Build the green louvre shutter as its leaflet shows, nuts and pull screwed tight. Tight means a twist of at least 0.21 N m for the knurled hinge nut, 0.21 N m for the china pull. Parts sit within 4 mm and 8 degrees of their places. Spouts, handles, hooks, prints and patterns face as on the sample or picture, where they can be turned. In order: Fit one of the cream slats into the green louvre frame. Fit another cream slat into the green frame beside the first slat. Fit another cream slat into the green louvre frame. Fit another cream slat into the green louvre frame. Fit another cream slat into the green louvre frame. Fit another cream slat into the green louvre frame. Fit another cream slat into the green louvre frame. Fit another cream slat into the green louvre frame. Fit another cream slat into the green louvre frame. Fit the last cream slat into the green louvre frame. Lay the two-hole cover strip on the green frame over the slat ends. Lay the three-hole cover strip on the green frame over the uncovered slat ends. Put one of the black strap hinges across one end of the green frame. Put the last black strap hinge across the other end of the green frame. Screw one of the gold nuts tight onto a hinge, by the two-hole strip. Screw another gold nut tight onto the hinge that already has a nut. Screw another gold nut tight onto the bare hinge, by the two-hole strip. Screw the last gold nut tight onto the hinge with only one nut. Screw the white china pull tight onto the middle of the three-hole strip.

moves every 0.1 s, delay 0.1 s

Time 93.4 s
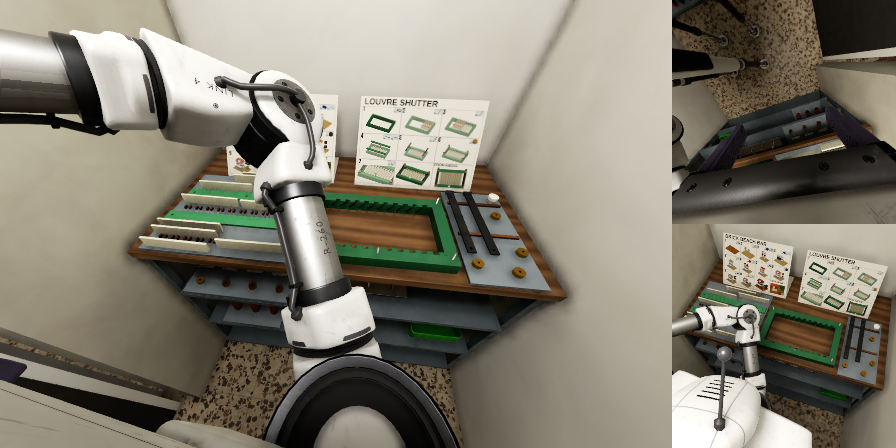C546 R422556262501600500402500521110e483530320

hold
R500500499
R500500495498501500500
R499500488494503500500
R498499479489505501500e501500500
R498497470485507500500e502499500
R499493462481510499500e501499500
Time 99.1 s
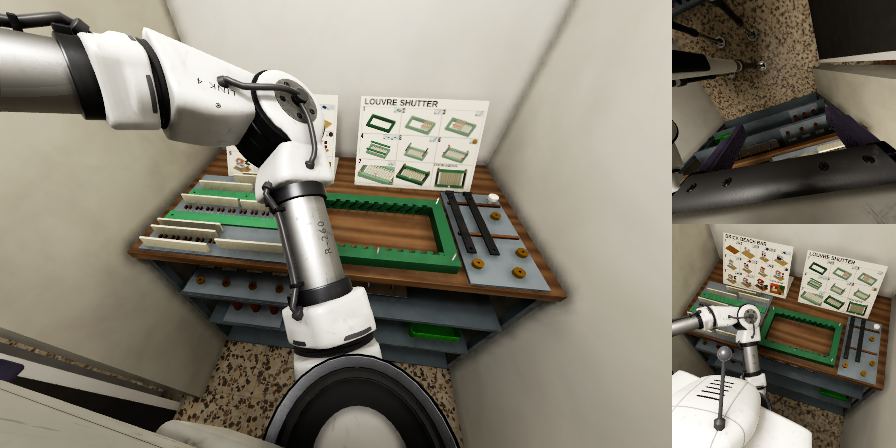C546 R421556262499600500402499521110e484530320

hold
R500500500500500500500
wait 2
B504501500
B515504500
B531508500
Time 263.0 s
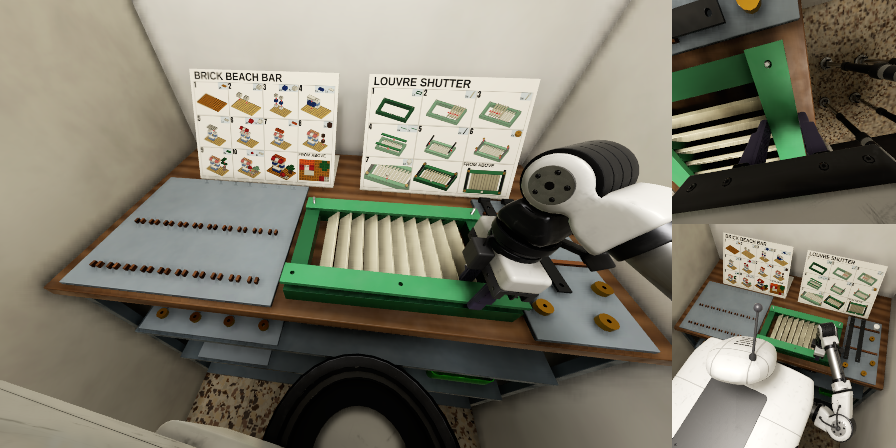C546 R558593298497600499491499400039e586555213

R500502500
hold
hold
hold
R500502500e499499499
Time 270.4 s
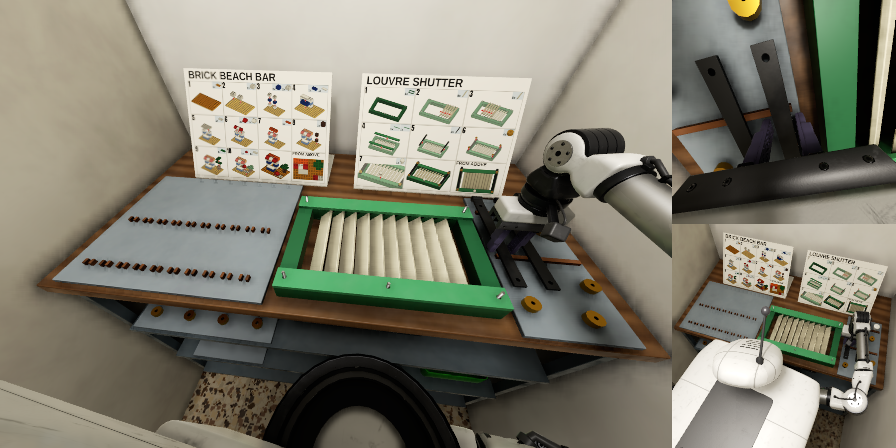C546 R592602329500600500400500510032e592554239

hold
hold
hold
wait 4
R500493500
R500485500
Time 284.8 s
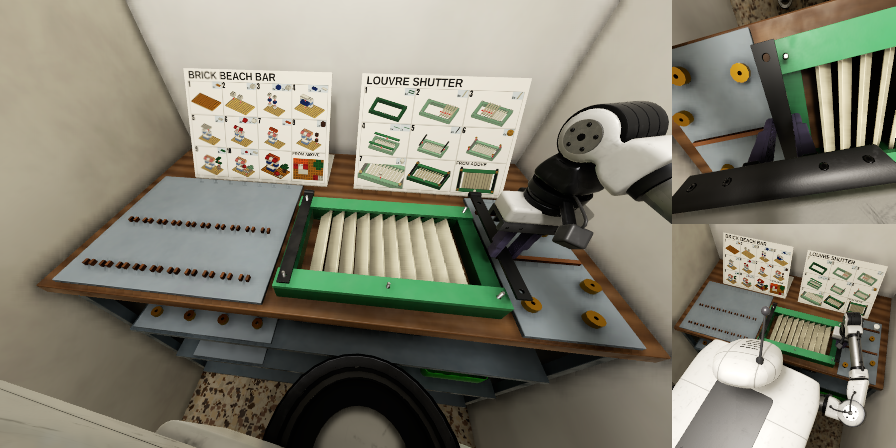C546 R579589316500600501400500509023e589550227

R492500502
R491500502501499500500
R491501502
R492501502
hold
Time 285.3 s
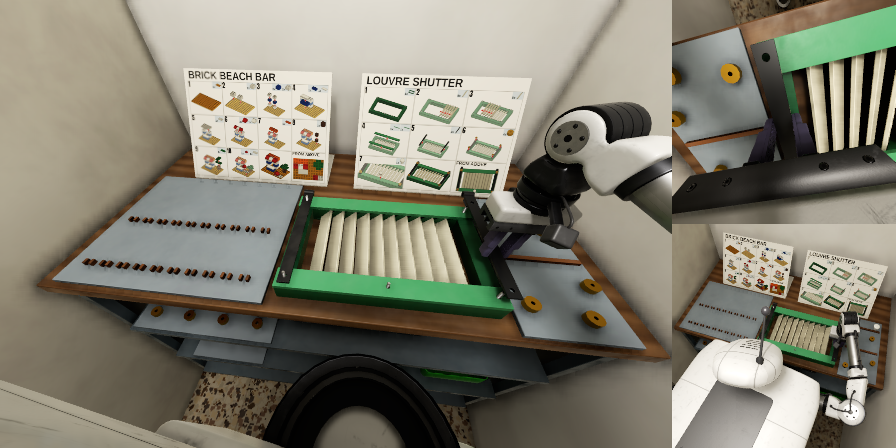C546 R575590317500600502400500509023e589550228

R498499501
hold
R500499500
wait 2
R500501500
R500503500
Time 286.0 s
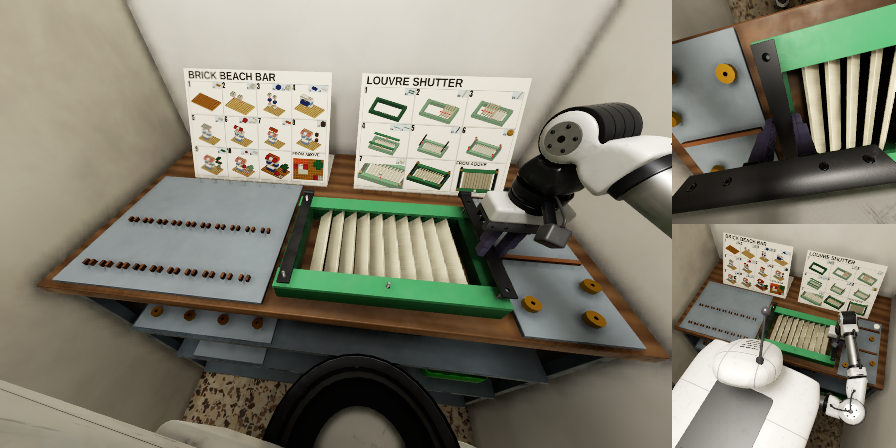C546 R574590317500600502400500509023e589550229

R500504500
R500503500
R500503500
R500504500
R500504500
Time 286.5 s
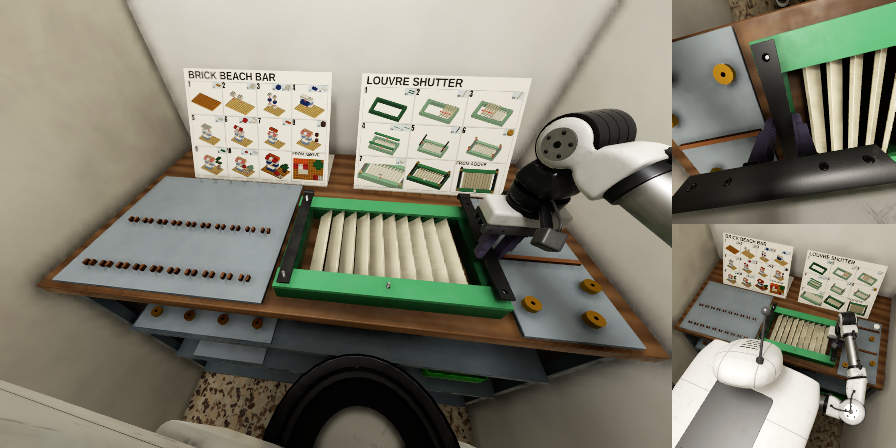C546 R574592317500600502400500509023e590551229

R500504500
R500504500500500500500
R500505500499500500500
R500505500
R500503500
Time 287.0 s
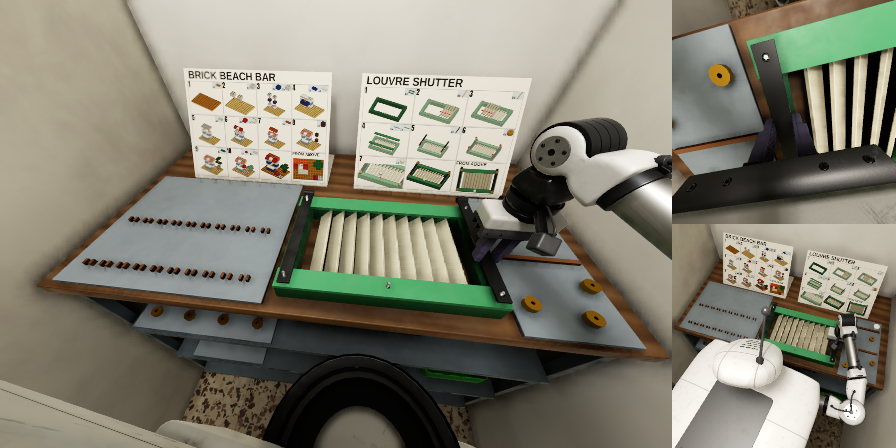C546 R574595317500600500400500509023e590553229

hold
hold
R500500500499500500510
R500500500499500500508
hold
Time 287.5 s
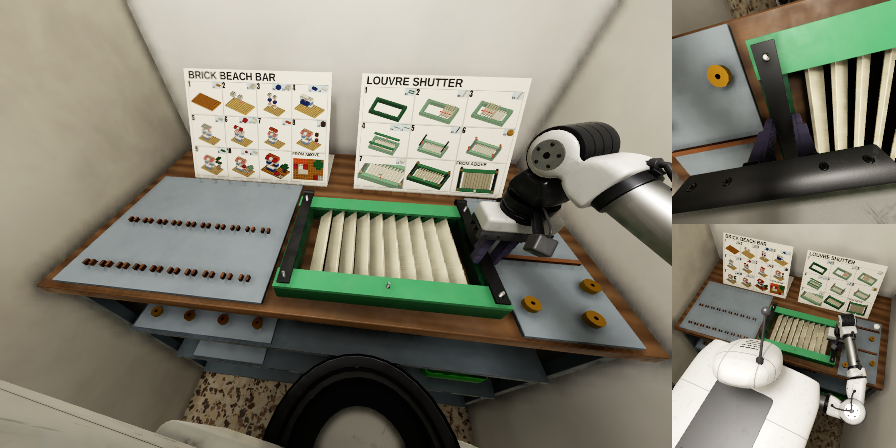C546 R574596317500600499400500509023e590553229

hold
hold
hold
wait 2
R500494500e498494499
R502486501e497491500
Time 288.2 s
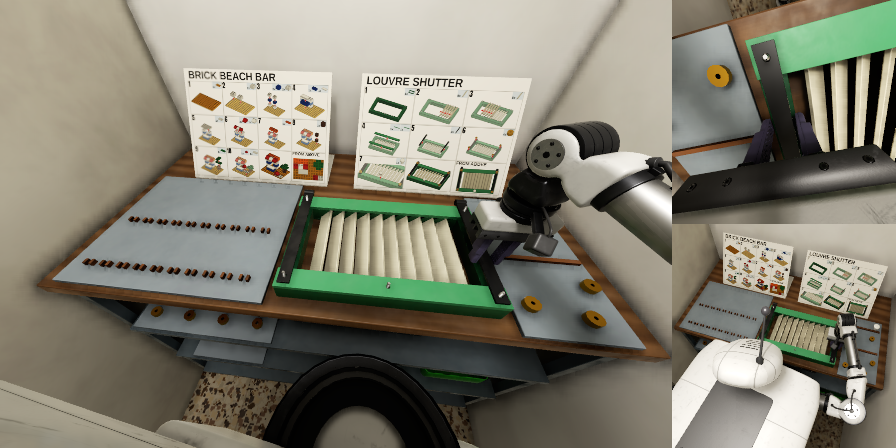C546 R574596317500600499400500509031e590553230

R509478504500498500500e498491504
R518476509500493500500e500494510
R533478517500482500500e503499518
R545483523500471500506e506506526
R555491527500463500500e506506530
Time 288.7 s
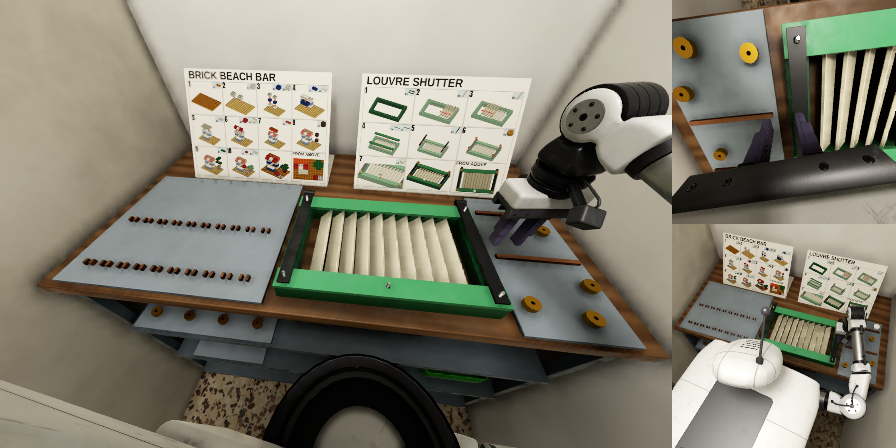C546 R586584324499600500401499486031e591550236

R559497529500459499500e502498532
R561502529500458499500e502502536
R559505529500460499500e502508538
R551511525501466499500e503512536
R542515521501473499500e501510530
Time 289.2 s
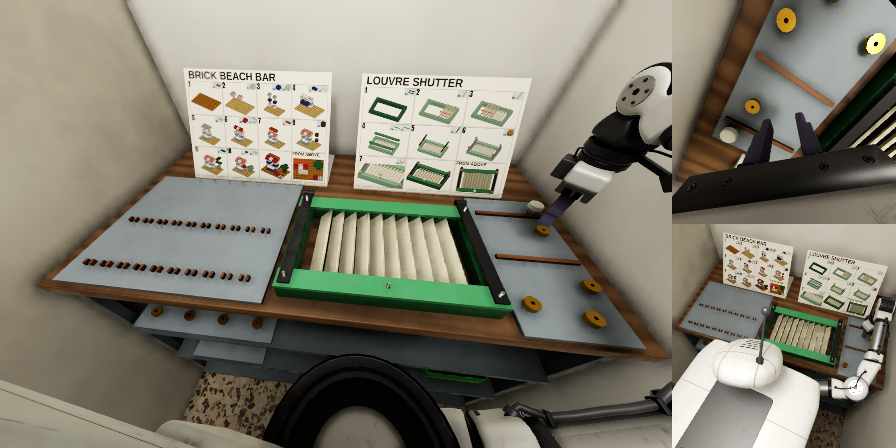C546 R614585338499600500432499427037e592553254

R530515515500484499500
R519511510500493499500
R509507504
R503503501
hold
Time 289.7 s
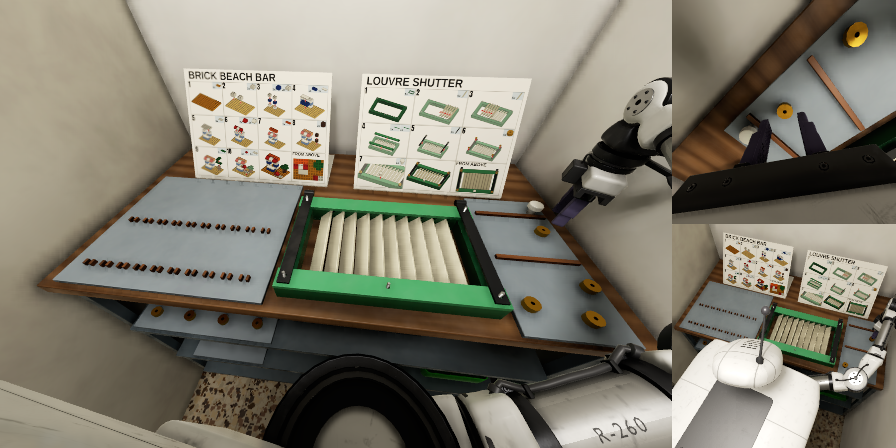C546 R623590343499600500443500418037e592556261

hold
hold
R499507501
R498514501
R498522501
R498523501
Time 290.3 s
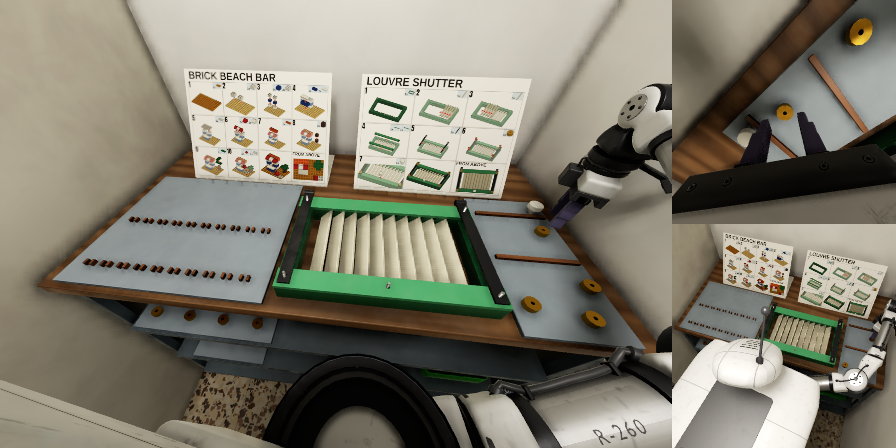C546 R623593343500600500443500418037e592558261

R499521500
R499515500
R500508500
R500503500
hold
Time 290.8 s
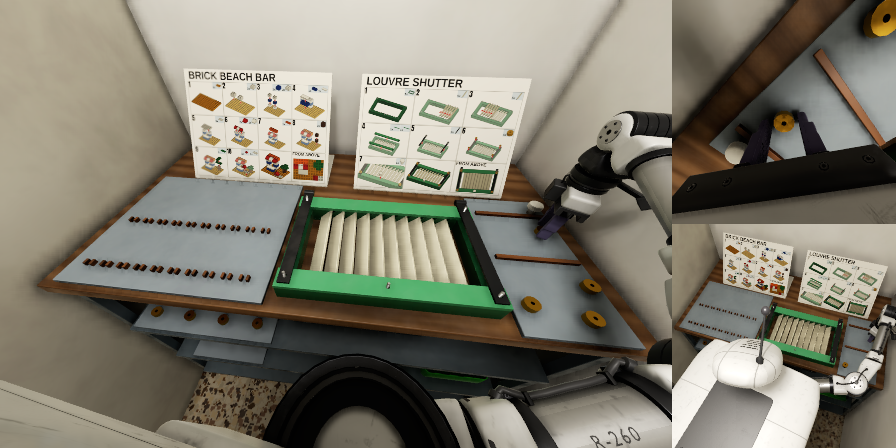C546 R622602343500600500443500418037e594563259

hold
hold
R500500500500499500478
hold
hold
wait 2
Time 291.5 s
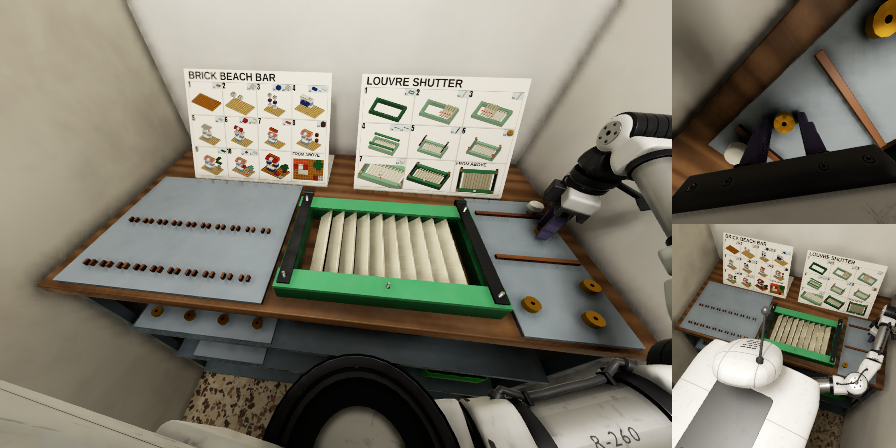C546 R622602343500600500444500417027e594563259

hold
hold
hold
R500493500e498493500
R500485500500499500500
R499474500500493499500
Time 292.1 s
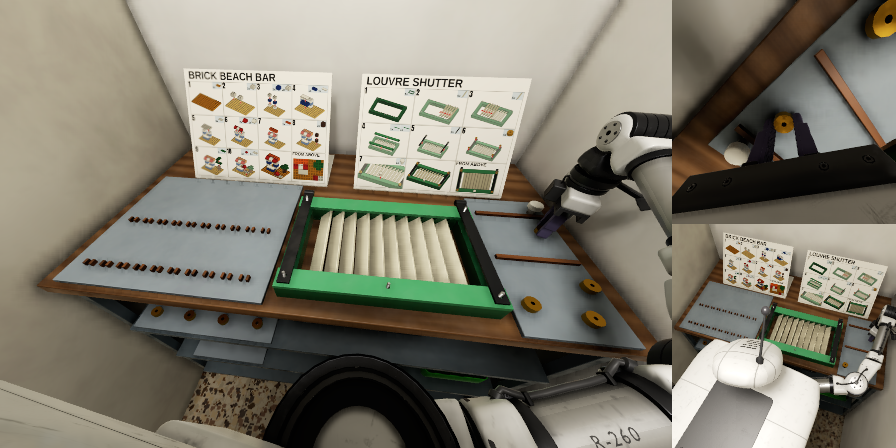C546 R622601343500600500444500417025e594562259

R497468500500485500500
R491468500500473500500e496485503
R483473500500464500500e497487499
R471482499500455500500e497484492
R462490499500450500500e498487488
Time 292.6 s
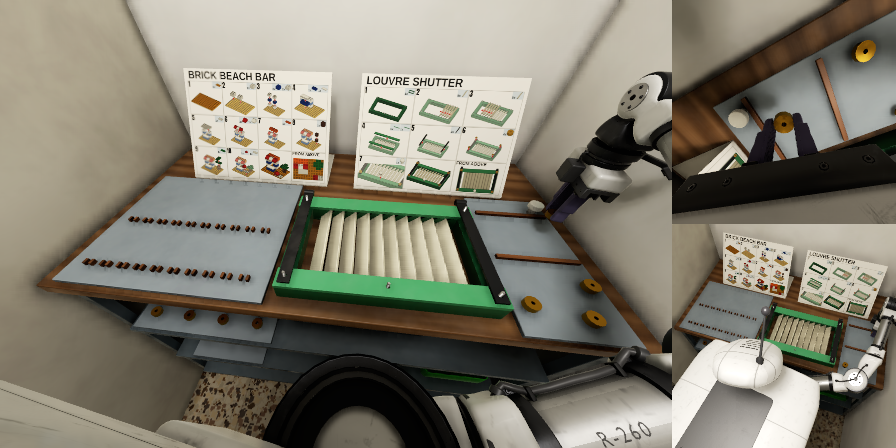C546 R619587343500600500475500403025e592555260

R457496499500446500500e500495488
R455499499500445501500e502503492
R455500499499445501500e499496492
R456500499499447501500e498494494
R460499499500451500500e500499498
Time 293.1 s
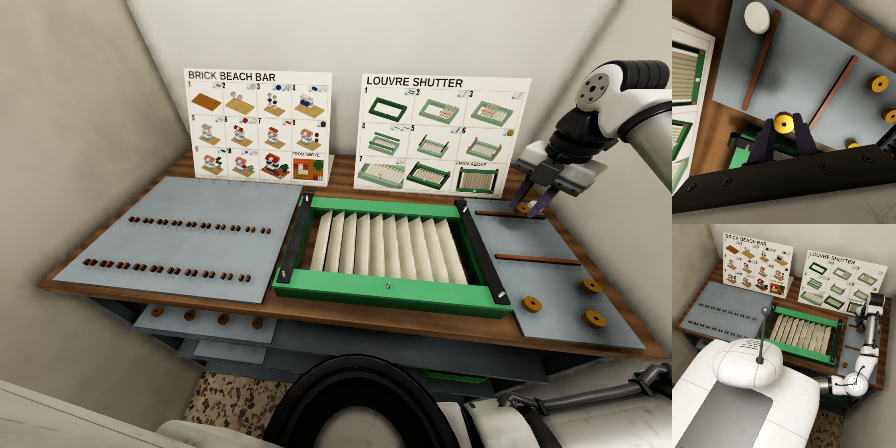C546 R596584342500600500569500428025e591551254

R465501500500457501500e502506501
R469502500500466501500e502507503
R472502501500473500500e501506505
R477503502500483500500e501505505
R483503503500492500500e500502505
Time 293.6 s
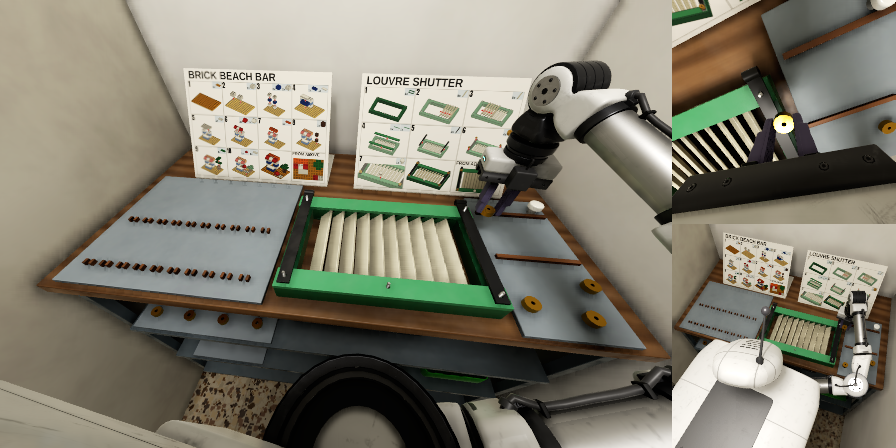C546 R580585342500600500598500480025e592553255

R491502502500498501500
hold
hold
R500500500
hold
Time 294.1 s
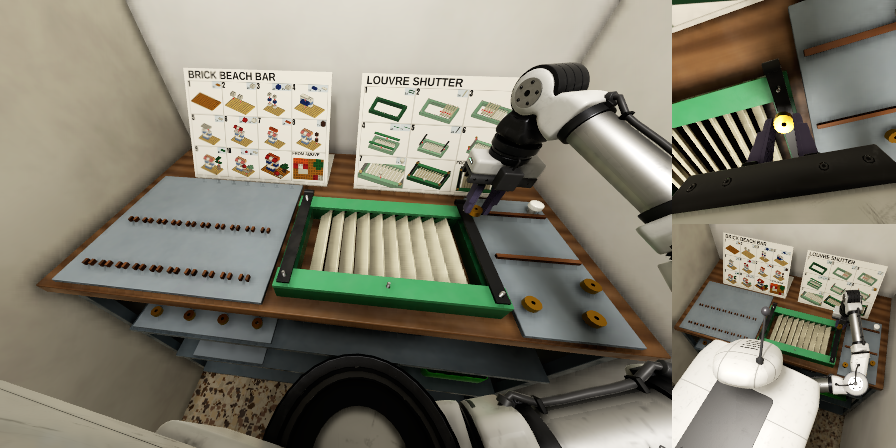C546 R576586342499600500599501487025e592554257

R500500503
R501500508
R502501515
R503501520500500499500
R503503520e497498517
R502505515e498500512
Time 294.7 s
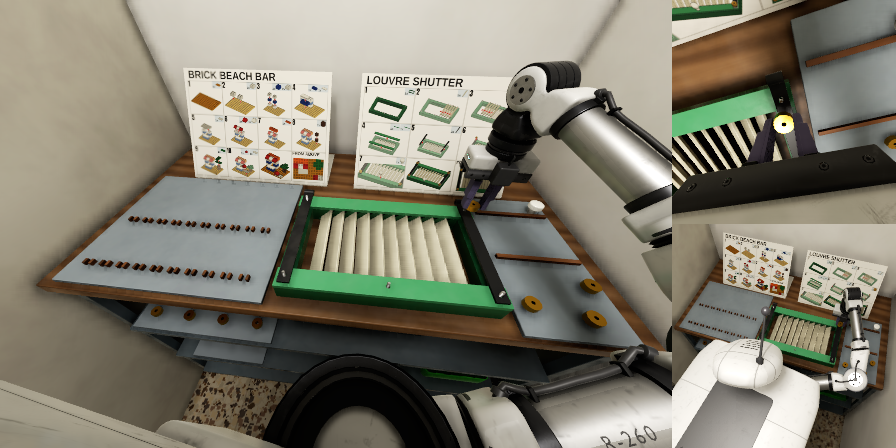C546 R576586349500600500599500487025e591554263

R501507508e499501506
R501507503
R500506501
R500506500
R500506500
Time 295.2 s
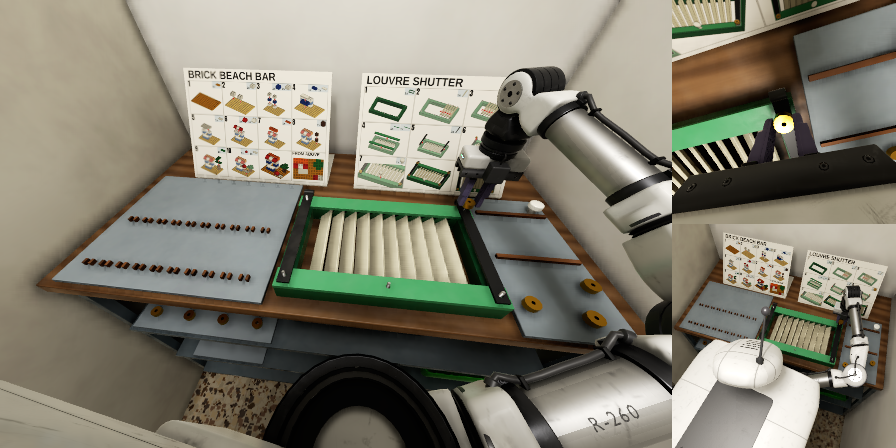C546 R577589352500600500599500487025e591554265

R500508499
R500505499
R499502499
hold
hold
R500501499499516501500
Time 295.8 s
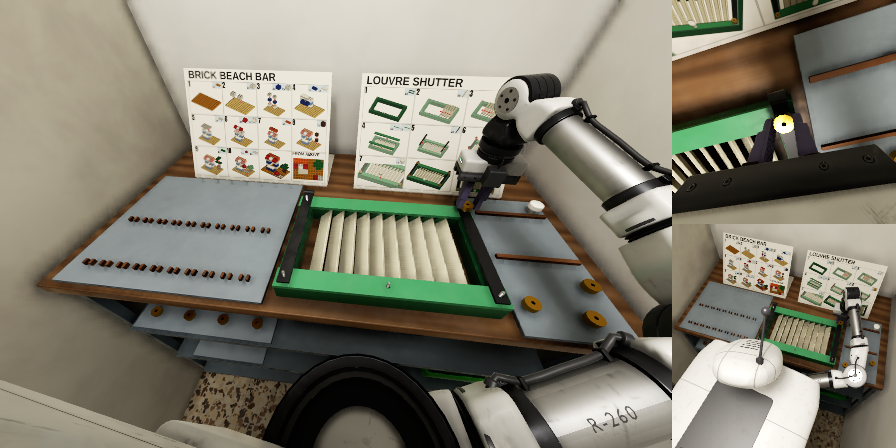C546 R577591352501600501599499487025e591556265

R500501500500533501500e498491498
R500500500500549500500
R500500500500556500500e496485497
R500500500500560500500
R500500499500560500500e495484496
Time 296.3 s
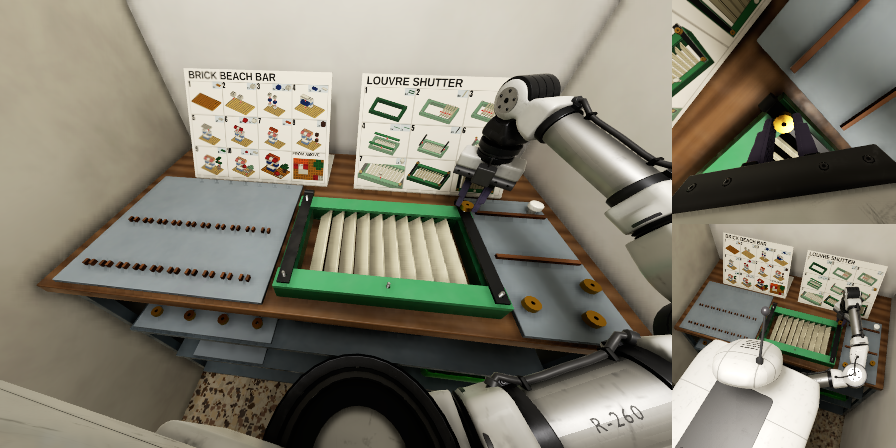C546 R577591352500600500568500426025e590550264

R500500499500561500500
R500500499500561500500e494482496
R500500499500560500500e497491498
R500500499500560500500
R500500499500561500500e501502500
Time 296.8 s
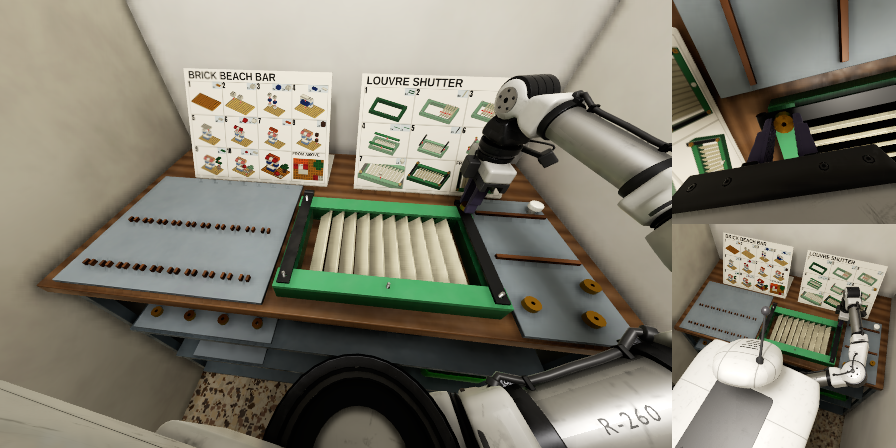C546 R577591352500600500479500402025e588545262

R500500499500561500500e501503500
R500500499500560500500
R500500499500560500500e500501500
R500500499500561500500
R500500499500561500500e501502500
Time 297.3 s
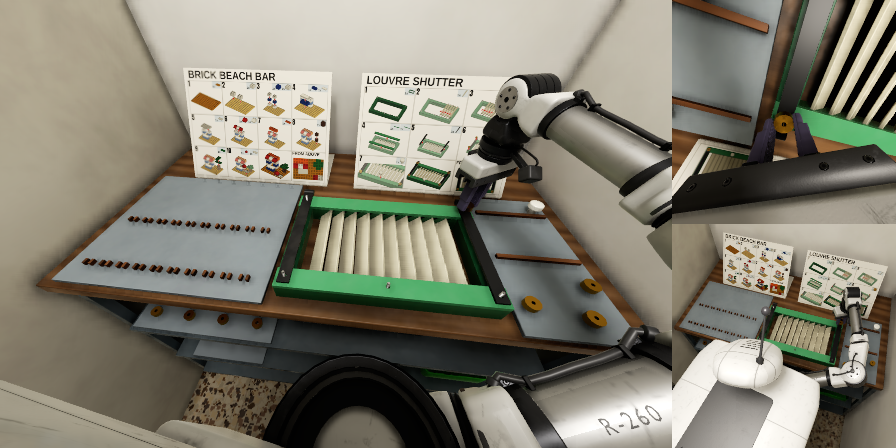C546 R577591352500600500405500469025e588545262

R500500499500560500500
R500500499500560500500e500500500
R499500499500561500500e501502500
R499500499500561500500
R499500499500560500500e501501500
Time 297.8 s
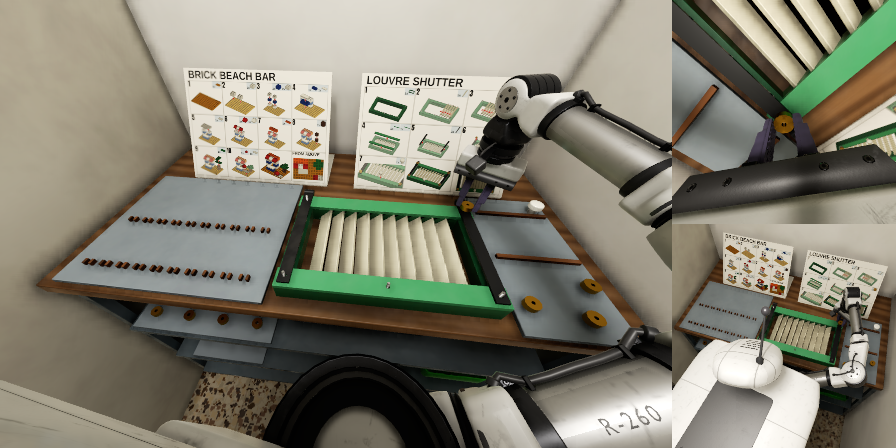C546 R577591352500600500434500575025e588545262

R499500499500560500500
R499501500500560500500e500501499
R499501500501561500500e501502500
R499501500501561500500
R499501500501559500510
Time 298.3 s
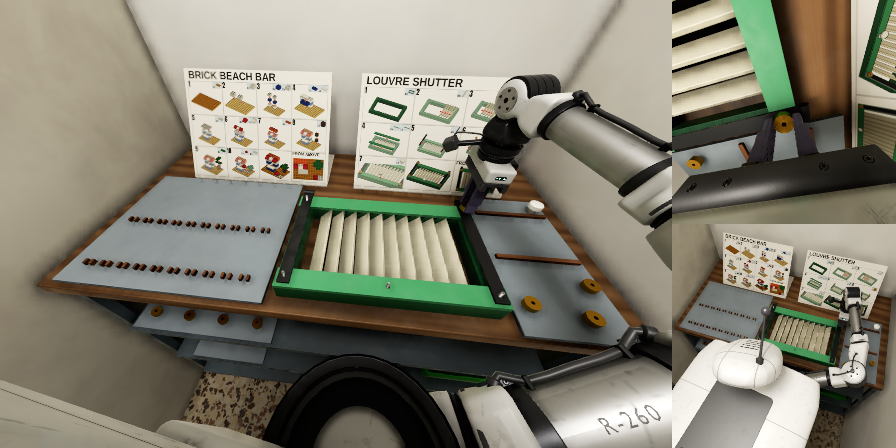C546 R577591352500600500523500597025e588545263

R499501500500553500509
R499501500500544500500
R499500500501527500500
hold
R501500500500502500500
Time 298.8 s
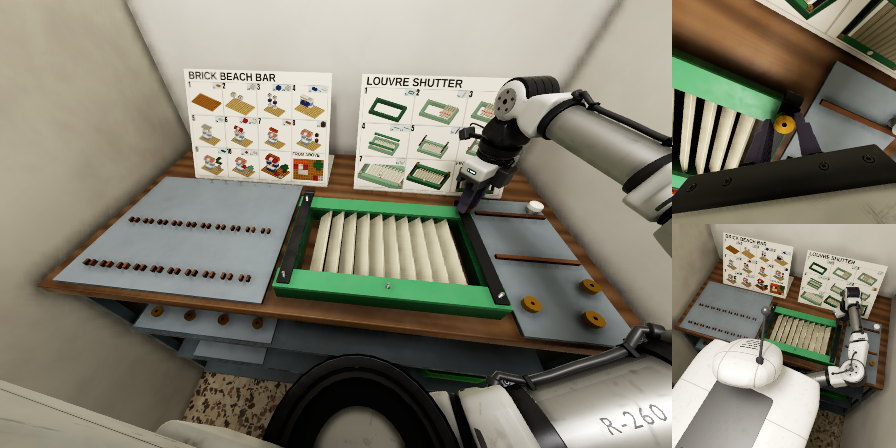C546 R577592352500600500587500549034e586541261

hold
hold
hold
hold
R500500500500483500500
R500500500500465500500
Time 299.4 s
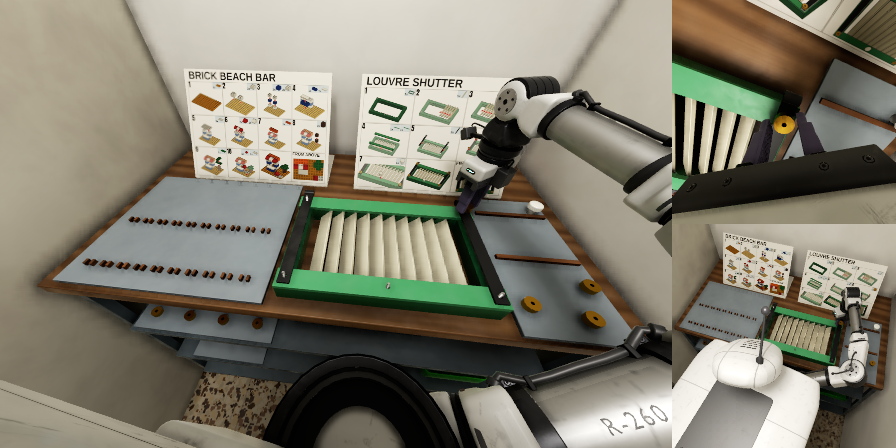C546 R577592352500600500587500549034e587542262

R500500500500451500500
R499500500500444500500e505515503
R499500500500440500500
R500500500499438500500e504514504
R500500500499438500500
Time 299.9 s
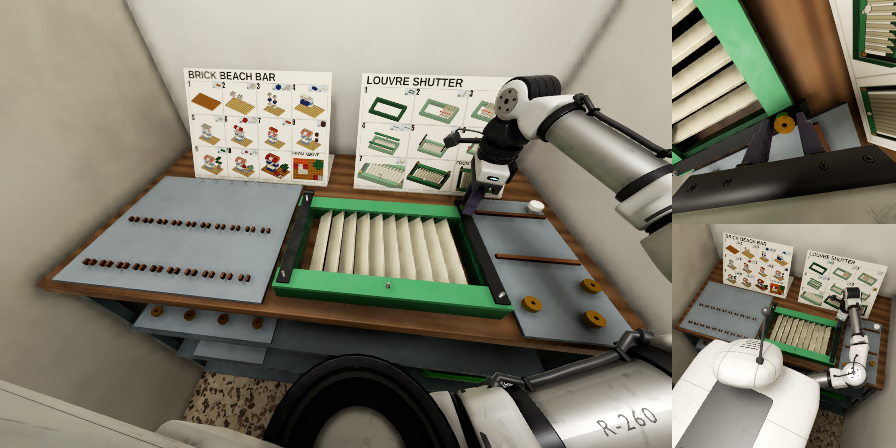C546 R577591352500600500514500599034e590550263

R500500501500439500500e504514504
R500501500500439500500
R500500500500439500500e500500500
R500500500499439500500e499496499
R500499500500439500500
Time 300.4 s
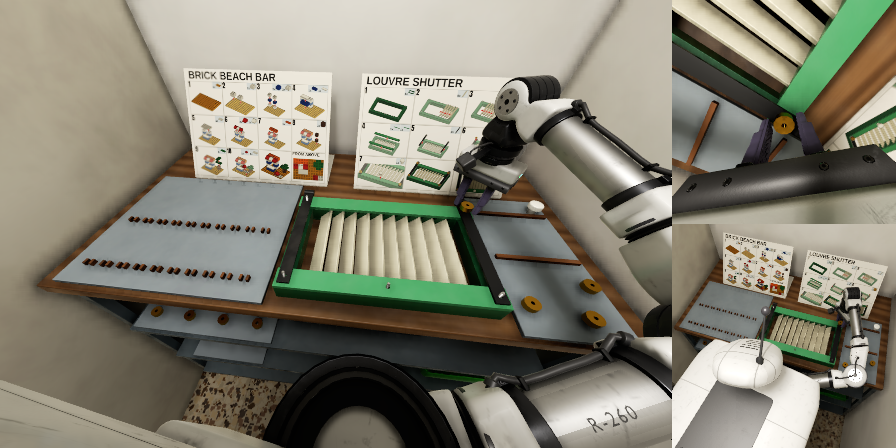C546 R577591352500600500420500560034e591553264

R500501500500438500500e500501500
R500501500500438500500e499497499
R500499499500439499500
R500499500500439500500e500499500
R500501500499439500500e499496499
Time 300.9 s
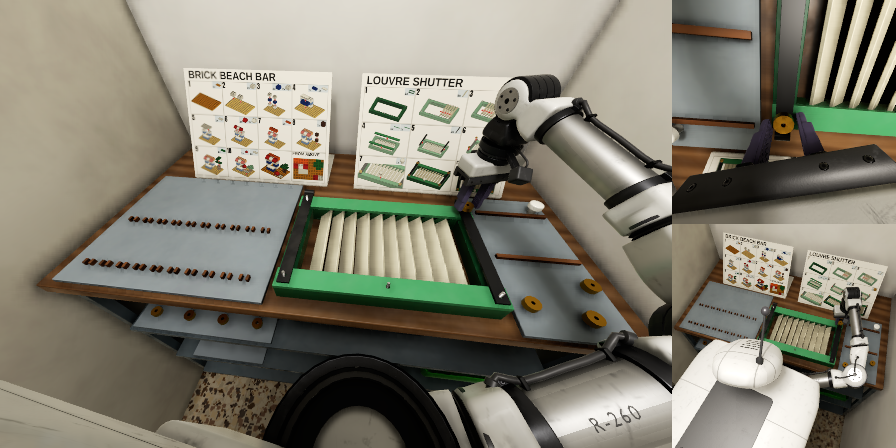C546 R577591352500600500409500459034e591555265

R500500500500439500500
R500500500500438500500e500500500
R500501501500438500500e499496499
R500499500500439499500
R500500500500439500500e500499498
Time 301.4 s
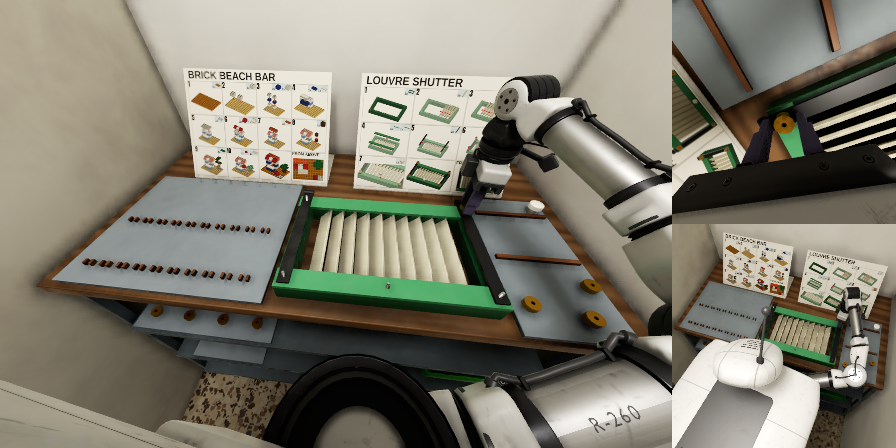C546 R577591352500600500482500402034e591554264

R501500500500439500500e499496500
R501499500500439500500
R499500500500438500500e500501500
R500501500500440500481e499496499
R500499499500446500500
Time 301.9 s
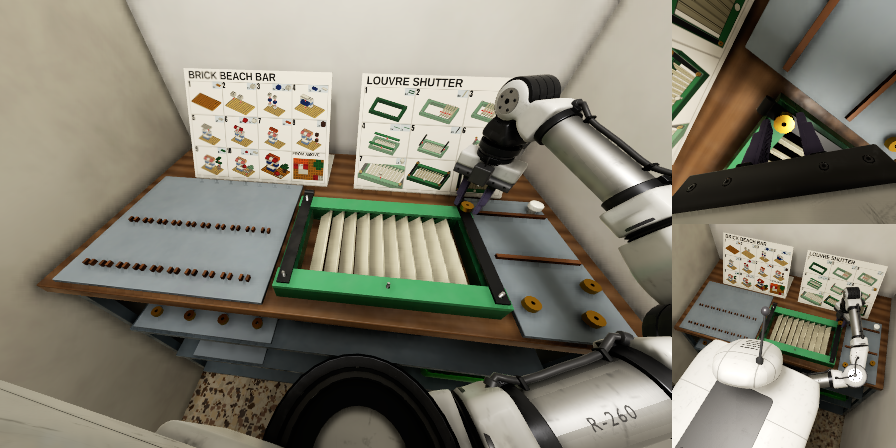C546 R577591352500600500578500437034e591555265

R500500500500455500500e502507502
R500501501500473500500
R500500500500489500500
hold
hold
